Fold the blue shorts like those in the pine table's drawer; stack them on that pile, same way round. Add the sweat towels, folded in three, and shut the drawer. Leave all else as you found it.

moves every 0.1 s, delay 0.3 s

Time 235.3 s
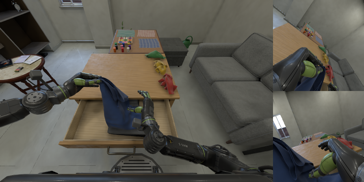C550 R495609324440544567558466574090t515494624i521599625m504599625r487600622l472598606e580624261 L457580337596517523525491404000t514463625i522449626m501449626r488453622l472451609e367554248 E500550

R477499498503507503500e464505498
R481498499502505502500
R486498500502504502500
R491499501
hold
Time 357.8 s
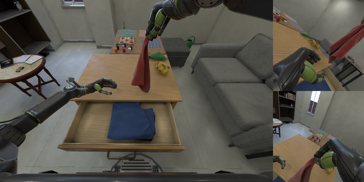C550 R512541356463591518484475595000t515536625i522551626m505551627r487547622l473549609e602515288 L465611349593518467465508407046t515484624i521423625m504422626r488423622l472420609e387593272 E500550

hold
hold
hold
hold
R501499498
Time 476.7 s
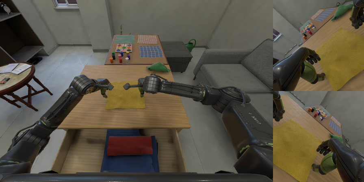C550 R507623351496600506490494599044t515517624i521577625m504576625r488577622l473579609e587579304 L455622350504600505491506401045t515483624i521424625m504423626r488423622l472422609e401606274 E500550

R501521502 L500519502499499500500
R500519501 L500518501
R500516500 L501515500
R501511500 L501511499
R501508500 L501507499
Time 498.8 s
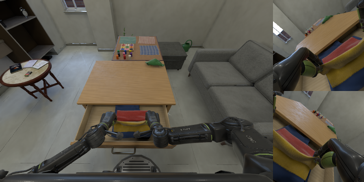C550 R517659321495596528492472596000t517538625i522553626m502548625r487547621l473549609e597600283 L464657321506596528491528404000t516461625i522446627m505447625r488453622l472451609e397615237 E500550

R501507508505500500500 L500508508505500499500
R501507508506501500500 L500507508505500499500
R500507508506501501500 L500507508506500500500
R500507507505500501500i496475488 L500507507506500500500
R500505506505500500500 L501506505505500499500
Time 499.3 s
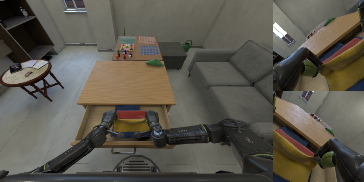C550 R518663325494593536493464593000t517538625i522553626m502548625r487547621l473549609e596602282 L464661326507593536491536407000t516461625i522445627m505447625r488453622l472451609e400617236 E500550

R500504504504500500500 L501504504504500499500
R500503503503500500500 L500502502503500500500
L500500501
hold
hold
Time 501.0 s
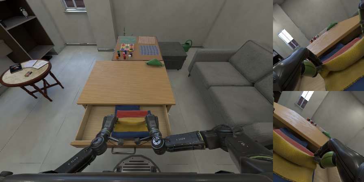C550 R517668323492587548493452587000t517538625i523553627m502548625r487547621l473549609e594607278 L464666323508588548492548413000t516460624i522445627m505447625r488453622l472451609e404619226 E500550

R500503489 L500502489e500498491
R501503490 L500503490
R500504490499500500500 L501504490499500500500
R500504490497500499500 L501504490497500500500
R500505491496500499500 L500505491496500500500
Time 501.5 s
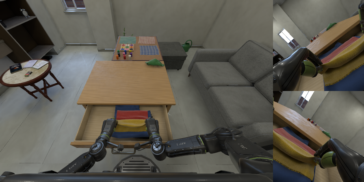C550 R517670317492587548494452587000t517538625i523553627m502548625r487547621l473549609e594609276 L464668318508588548492548413000t516460624i522445627m505447625r488453622l472451609e404619221 E500550

R500506493495500500500 L500506492495500501500
R500507494495500500500 L500507493495500501500
R500508495495500500500 L500508495495500501500
R500509497496500500500 L499509497496500501500
R500509499496499499500 L500509499496500500500
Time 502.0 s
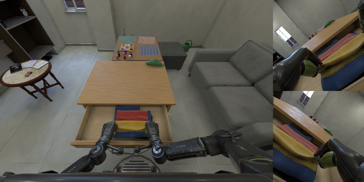C550 R518673313493591541493458591000t517538625i523553627m502548625r487547621l473549609e594610275 L464671313507591541492542409000t516460624i522445627m505447625r488453622l472451609e404618221 E500550

R500509500496499499500e498499504 L501508500497500500500
R500507501497500500500e497499504 L500507501497500500500
R500505501 L500506502
R500503502499500500500 L500504502499500500500
hold
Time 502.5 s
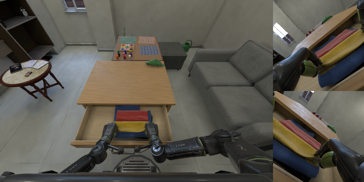C550 R517678312493594535492465593000t517538625i523553627m502548625r487547621l473549609e593610275 L464677312507594535491535407000t516461624i521445627m505447625r488453622l472451609e404618223 E500550

hold
hold
R501500500
hold
hold
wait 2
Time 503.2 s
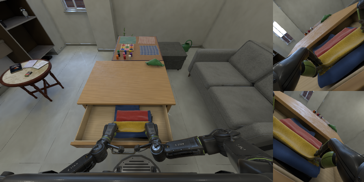C550 R518680313493594534492466594000t517538625i523553627m502548625r487547621l473549609e592610275 L464678313507594534491534406000t516461624i521445627m505447625r488453622l472451609e404619223 E500550

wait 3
Ri496475488 Lt504465481
Rt502528487i497483492m502497497r500505501l498504500 Lt503474487i498516492m500505496r499495500l499496501
Rt499506496i498500498m501509500r500511501l498513501 Lt500495496i499498499m499494499r499485501l499486501
Rt498488500i499511500m500519501r499522502l499519500 Lt499513500i500487500m499485500r500481501l500480500
Rt498484500i498511498m501514500r500515500 Lt500517501i501486499m499486500r500483500l501484500
Rt499483501i499515498m502516500r501507499 Lt500517502i501488499m500489501r501490499l501493499
Rt500493500i500508499m501507500r501504499l501505500 Lt500507500i500496499m500496500l501496499
Rt500499500m500503500l501504500 Lt500501500
Ri500499501
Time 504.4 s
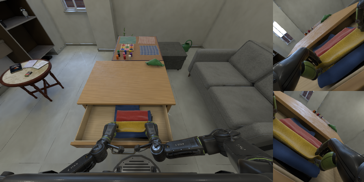C550 R518680313493594534492466594022t515527624i521564625m503565625r487566622l471568610e592610275 L464678313507594534491534406025t515473624i521433626m504433625r487433622l472431610e404619223 E500550

Rm500499500
hold
hold
hold
hold
R500499499
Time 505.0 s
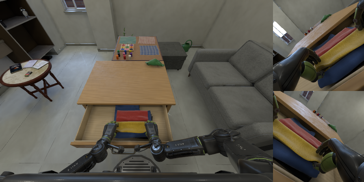C550 R518680313493594534492466594030t515524624i521569625m504569625r488570622l472572609e592610275 L464678313507594534491534406031t515476624i521430625m504430625r488430622l472428609e404619223 E500550

R500498497 L500497498
R500496495 L500495495
R500494491499501500500 L500493491499500501500
R500492489 L500491489498501501500
R500489491498500499500 L500489491497501500500
R500486495497499499500 L500486495497500500500
R500484499497500500500 L500484498e492496506
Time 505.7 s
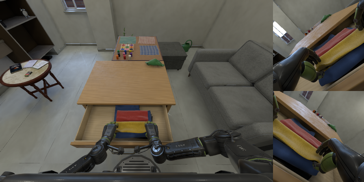C550 R517677309494594533493467594030t515524624i521569625m504569625r488570622l472572609e593610274 L464675309506595532490532406031t515476624i521430625m504430625r488430622l472428609e402617222 E500550

R501484500498500500500 L501483500498500500500
R500484501499500500500e503494506 L501484501
R500484501499500500500e502493507 L501484501499500500500
R500485502 L500485502
R500485503 L500485503
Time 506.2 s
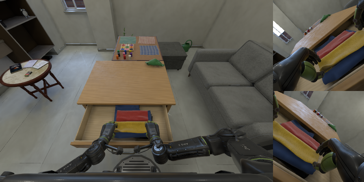C550 R517669308494596529493471595030t515524624i521569625m504569625r488570622l472572609e596607276 L464667308506596529491529405031t515476624i521430625m504430625r488430622l472428609e398615224 E500550

R500485505499500500500 L500485505499500501500
R500485506 L500486507
R501486508 L500486508
R500486508 L500486508
R500487508 L500487508
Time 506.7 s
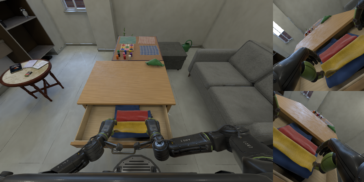C550 R517661311494596527493472596030t515524624i521569625m504569625r488570622l472572609e597604278 L464659311506596527491527404031t515476624i521430625m504430625r488430622l472428609e397615228 E500550

R500488508 L501489508
R500491506e501494507 L501491507
R500494504 L500494505
R500497502 L500496502
hold
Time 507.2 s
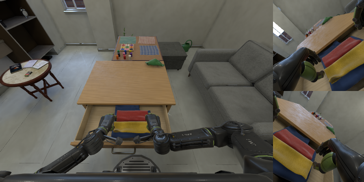C550 R517655315494596528493472596030t515524624i521569625m504569625r488570622l472572609e598601281 L464653315506596527491528404031t515476624i521430625m504430625r488430622l472428609e397615232 E500550

hold
hold
hold
R504495505t500495500i500506500m500505500r500506500l500505500 L501495504
R509489512t500490500i500510500m500510500r500510500l500510500 L503490510500501500500
R514484520501500500500 L505485516501502499500
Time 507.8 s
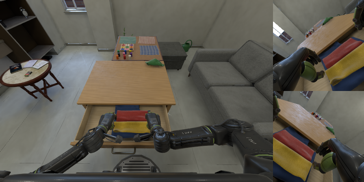C550 R517655316494596528493472596030t515524624i521569625m504569625r488570622l472572609e598601282 L464653316506596527491528404031t515476624i521430625m504430625r488430622l472428609e397615233 E500550

R516481525 L506482521
R518480527501500500500e516477504 L506481522501501500500e503501525
R519481528e516476503 L506482522502502500500
R519484528502500500500e515479501 L506484522502502500500
R519488528 L507485521501502500500
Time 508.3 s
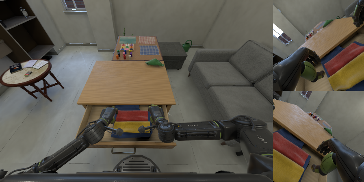C550 R524647327494596529493471595050t515514624i521579625m504579625r488579622l472582610e605592283 L466645325507596528489529405031t515476624i521430625m504430625r488430622l472428609e398616242 E500550

R520491528 L507486520501502500500
R520492529501500500500 L507488521502502500500
R520493529502500500500 L507489521502502500500
R520494529502500500500e507487500 L507489521
R521494530502501501500e505487501 L508489521501502500500
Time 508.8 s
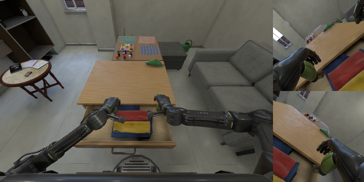C550 R535641343494595530493469595050t515514624i521579625m504579625r488579622l472582610e611583282 L470638337508595530485531406031t515476624i521430625m504430625r488430622l472428609e402616254 E500550

R520494529 L508489521502502500500
R521495529501501500500 L508490520502502500500
R521495530502501500500 L508490520
R521495530502502500500 L508491520502502500500
R521496529 L508491520
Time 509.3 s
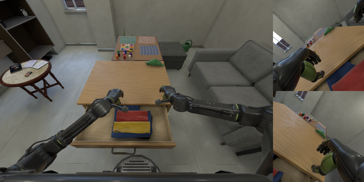C550 R546640359494594532494467594050t515514624i521579625m504579625r488579622l472582610e614577282 L475633348509594532482533407031t515476624i521430625m504430625r488430622l472428609e407616264 E500550

R521496530502502501500 L508492520502502500500
R522496530e496494508 L508493520
R522497530501502500500 L508494519501502500500
R521496530502502500500 L509495519502502500500
R519497527502502501500 L508496518
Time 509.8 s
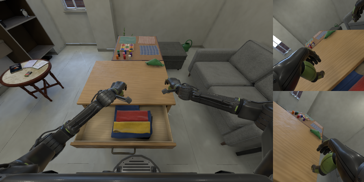C550 R558638376494594535497465594050t515514624i521579625m504579625r488579622l472582610e613575284 L479629360510594534479535409031t515476624i521430625m504430625r488430622l472428609e412614273 E500550

R517498523501502501500 L507497515501501500500e507494514
R513498518501502500500 L504497510501501501500
R509498512 L502498506
R504497505 L501498503
L500499500
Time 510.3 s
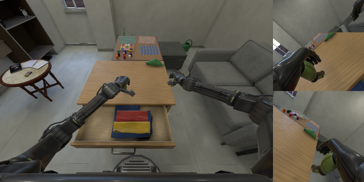C550 R568638390495593537500463593050t515514624i521579625m504579625r488579622l472582610e609574289 L483628369510593535476537410031t515476624i521430625m504430625r488430622l472428609e416611280 E500550

hold
R499499499
hold
hold
hold
